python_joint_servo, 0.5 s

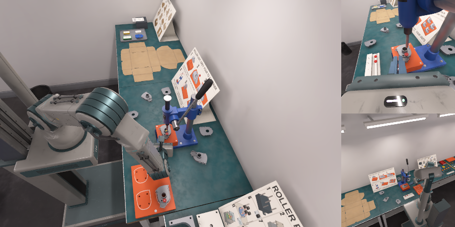R joints 42 53 9 113 57 64 18, 473 -58 119, 19 87 -45, 98 -21 0, 2. Torso joints 599. Camera 398 -526 888, 16 62 -77, 98 -22 2
arm.servo_j([0.732, 0.930, 0.161, 1.970, 0.991, 1.112, 0.311])
arm.gripper.move(0.002)
torso.move(0.599)

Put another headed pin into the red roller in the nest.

arm.servo_j([0.658, 0.978, 0.217, 1.929, 1.093, 1.028, 0.343])
arm.gripper.move(0.000)
